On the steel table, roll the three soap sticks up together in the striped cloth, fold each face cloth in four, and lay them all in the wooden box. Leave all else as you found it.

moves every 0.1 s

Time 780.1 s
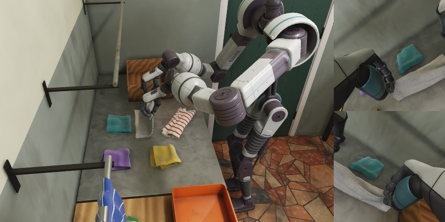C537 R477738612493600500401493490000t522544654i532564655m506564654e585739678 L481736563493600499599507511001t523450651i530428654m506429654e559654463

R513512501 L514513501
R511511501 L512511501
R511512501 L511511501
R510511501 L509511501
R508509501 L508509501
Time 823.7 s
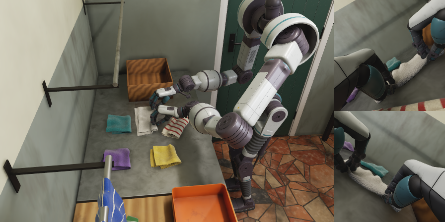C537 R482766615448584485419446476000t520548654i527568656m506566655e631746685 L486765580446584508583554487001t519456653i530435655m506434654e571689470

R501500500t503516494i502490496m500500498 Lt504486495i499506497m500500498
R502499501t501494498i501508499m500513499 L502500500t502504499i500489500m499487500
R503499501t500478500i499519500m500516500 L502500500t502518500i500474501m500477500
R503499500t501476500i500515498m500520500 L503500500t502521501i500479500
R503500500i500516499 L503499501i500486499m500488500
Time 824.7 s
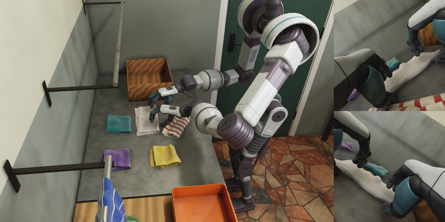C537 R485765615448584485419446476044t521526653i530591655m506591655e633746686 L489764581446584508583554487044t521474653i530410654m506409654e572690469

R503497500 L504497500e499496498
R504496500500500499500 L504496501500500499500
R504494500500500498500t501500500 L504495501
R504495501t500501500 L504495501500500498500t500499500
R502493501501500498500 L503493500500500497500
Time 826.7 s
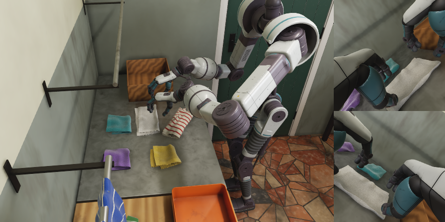C537 R487744618467594491409466475045t521525653i530590655m506591655e616743691 L490745581470595507592530476058t521481653i530403654m506403654e564670464

R497481511500502500500 L488491501499513495500t500511500i500490500m500489500e492472495
R496479512500503500500e489496506 L487491502499515494500
R496478513500503500500e488496506 L487491502498516494500
R496478514500503500500 L486490503498516494500
R497482515500503499500 L488495504498516495500
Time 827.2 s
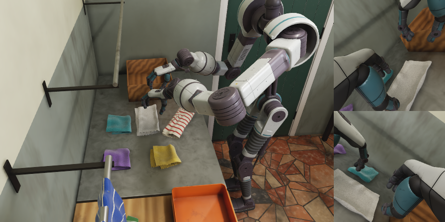C537 R486733624467594492408466480045t521525653i530590655m506591655e612742693 L483742582482598509584520450075t521490653i530394654m506394654e558654463

R496483515500503500500 L488495504499515496500
R496485516500503500500 L488498505499516496500
R496488517501503500500 L488500507498517497500e477460520
R495488520501503500500 L488502509498517497500e472454529
R496489521500503500500 L488504511498518497500e468447539
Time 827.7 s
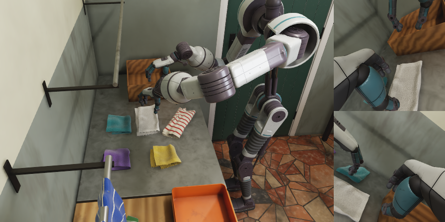C537 R483725634466594495407466484045t521525653i530590655m506591655e608740697 L478742585491599510566513426076t521490653i530394654m506394654e548635472

R497491520500503500500 L489506512498517498500e466446548
R496492519500503500500 L490505512498515498500e467445558
R496492516500502500500 L491504510498513499500
R497494513500502500500 L492502508498509500500e480464550
R499497510 L497504506498507499500e486479538
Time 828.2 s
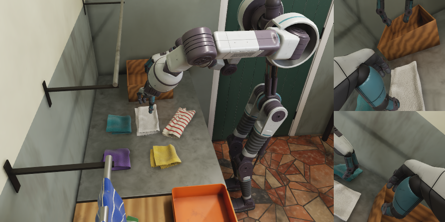C537 R482722642466594496407466488045t521525653i530590655m506591655e607738701 L474745590495600508547510412076t521490653i530394654m506394654e533611498

R499497508500501500500 L498504505499507499500e491492523
R498495508 L496502504499507499500e495500512
R498496511500501500500 L497506504498507499500e495505511
R497495516500502500500 L496509508498510499500e493506517
R496493521 L496510510498512499500e492508520
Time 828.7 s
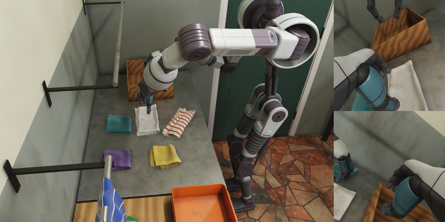C537 R481720649466594497407466491045t521525653i530590655m506591655e607737704 L472748593497600506533507406076t521490653i530394654m506394654e529611507

R495494523 L497514510497511499500e492511519
R495494523 L499516508497510499500e493514516
R495494523 L499519507498509499500e493518513
R496495521 L499519506499508500500e495520510
R497497517 L500519505499506500500e496519507
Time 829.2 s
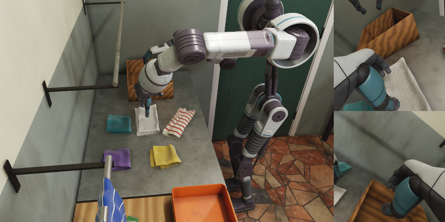C537 R478717660466594497406466491045t521525653i530590655m506591655e608733711 L472758597500600502516502401076t521490653i530394654m506394654e525619516

R497496512 L499511503499503500500e498512504
R499499506 L500506501499501500500e499506502
hold
hold
hold
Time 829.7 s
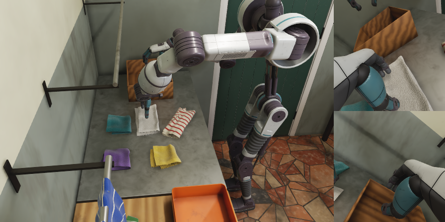C537 R478716663466594497406466491045t521525653i530590655m506591655e608732713 L471759597499600501514501401076t521490653i530394654m506394654e525622517

hold
L502502499
L503504498
L504506497e502508492
L504507496e502510491
L504508496e502509493
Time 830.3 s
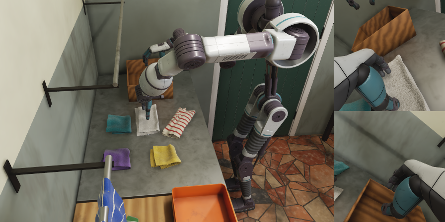C537 R478716663466594497407466491045t521525653i530590655m506591655e608732713 L473762596499600501514501401076t521490653i530394654m506394654e525625514

L504508498
L502508499
L501508500
L500507500
L499507500
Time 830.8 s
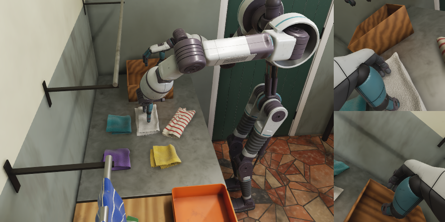C537 R478716663466594497406466491045t521525653i530590655m506591655e608732713 L474766596499600501514501401076t521490653i530394654m506394654e526628513

L500506499
L501505500
L500502500
hold
hold
Lt500496500i500502500m500502500
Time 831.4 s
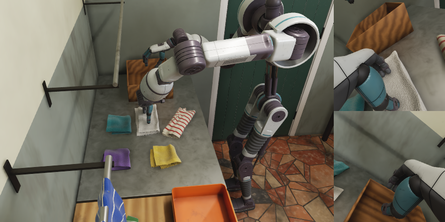C537 R478716663466594497406466491045t521525653i530590655m506591655e608732713 L474768595499600501514501401076t521490653i530394654m506394654e526630513

Lt500492500i500506500m500505500
hold
Li500505500m500505500
Lt500496500i500505500m500505500
Li500505500m500505500
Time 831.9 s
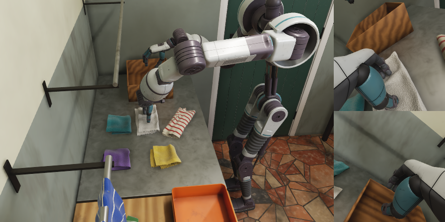C537 R478716663466594497406466491045t521525653i530590655m506591655e608732713 L474768595499600501514501401060t521482653i530403654m506401654e526630513

Lt500497500i500505500m500505500
Lt500496500i500505500m500505500
Li500505500m500505500
Lt500496500i500505500m500505500
Lt500496500i500505500m500505500
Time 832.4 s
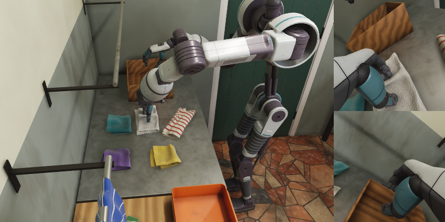C537 R478716663466594497406466491045t521525653i530590655m506591655e608732713 L474768595499600501514501401048t521477653i530410655m506409654e526630513

Lt500496500i500505500m500505500
Lt500496500i500505500m500505500
Lt500496500i500505500m500505500
Lt500496500i500505500m500505500
Lt500495500i500505500m500505500
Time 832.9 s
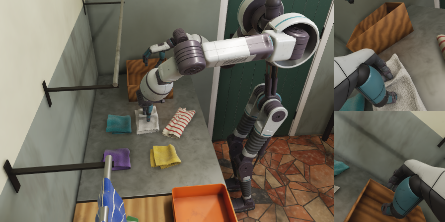C537 R478716663466594497406466491045t521525653i530590655m506591655e608732713 L474768595499600501514501401035t521473653i530417655m506417654e526630513

Lt500495500i500505500m500505500
Lt500495500i500505500m500505500
Lt500494500i500506500m500505500
L500501500t500494500i500506500m500505500
Lt500494500i500506500m500505500
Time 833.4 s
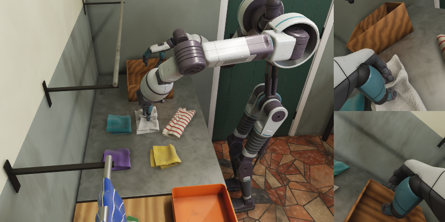C537 R478716663466594497406466491045t521525653i530590655m506591655e608732713 L474768595499600501514501401021t521466654i530425655m506424655e526630513

Lt500494500i500507500m500506500
Lt500493499i500507499m500506499
Lt500493499i500508499m500506499
Lt500497499i500508499m500506499
Li500508499m500506499
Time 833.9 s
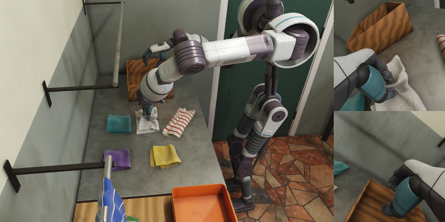C537 R478716663466594497406466491045t521525653i530590655m506591655e608732713 L474768596499600501514501401013t521464654i530432656m506429655e525630514

Li499503499m500507499
Lm500507499
Lm500507499
Lt501491498i500507498m501503498
Lt501482496i500513496m501505497
